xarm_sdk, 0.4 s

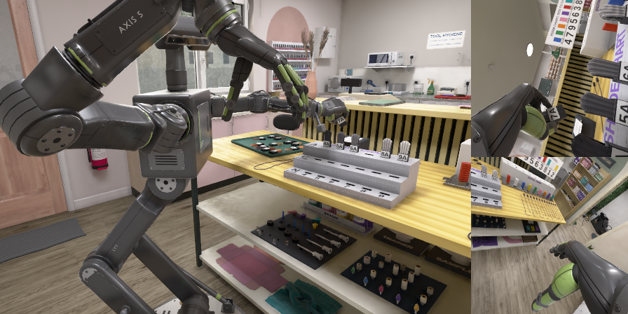R 289 -424 351, 0 0 -100, 100 0 0, 96, tips 15 -12 123, 21 106 124, 4 106 125, -13 107 122, -28 104 102. L 598 335 221, 39 72 -56, -83 3 -55, 15, tips 15 -27 124, 15 -69 125, 7 -44 66, -10 -42 59, -21 -41 53. Base. Camera 297 -912 421, -10 95 -28, 99 10 -2
right.set_servo_cartesian([289.3, -423.8, 351.0, -179.9, -0.1, 90.0])
right.set_gripper_position(850)
right.move_thumb(14.9, -12.0, 123.1)
right.move_index(21.1, 105.6, 124.2)
right.move_middle(3.9, 106.3, 125.3)
right.move_ring(-12.5, 106.7, 121.6)
right.move_little(-28.2, 104.4, 102.2)
left.set_servo_cartesian([597.7, 335.0, 221.0, -135.8, 38.0, -60.9])
left.set_gripper_position(129)
left.move_thumb(15.4, -27.3, 124.1)
left.move_index(14.9, -69.2, 125.1)
left.move_middle(6.8, -44.5, 65.8)
left.move_ring(-9.8, -41.6, 59.1)
left.move_little(-21.2, -40.5, 53.5)
base.move(0.0, 0.0, 0.0)

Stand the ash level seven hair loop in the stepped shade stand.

right.set_servo_cartesian([289.5, -423.9, 350.9, -179.9, -0.1, 90.0])
left.set_servo_cartesian([647.1, 262.0, 231.0, -144.7, 48.2, -80.0])
left.set_gripper_position(0)
left.move_thumb(16.4, -37.3, 121.2)
left.move_index(16.8, -57.9, 122.2)
left.move_middle(6.8, -44.5, 63.9)
left.move_ring(-10.6, -42.4, 57.3)
left.move_little(-21.2, -41.5, 51.6)
